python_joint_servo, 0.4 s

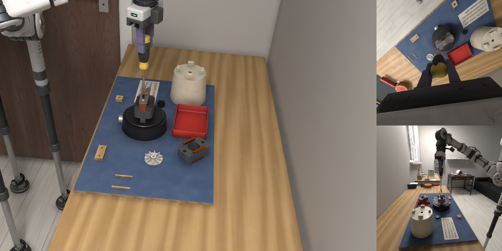R joints 61 117 -69 103 -59 102 52, 668 -16 324, 0 0 -100, 4 100 0, 32. Torso joints 601. Base. Camera 1122 -900 827, -26 75 -61, 92 38 8
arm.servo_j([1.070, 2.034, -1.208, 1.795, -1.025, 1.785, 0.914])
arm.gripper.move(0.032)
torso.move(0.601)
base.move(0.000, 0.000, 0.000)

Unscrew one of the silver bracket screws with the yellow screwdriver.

arm.servo_j([1.075, 2.036, -1.209, 1.792, -1.027, 1.784, 1.833])
arm.gripper.move(0.000)
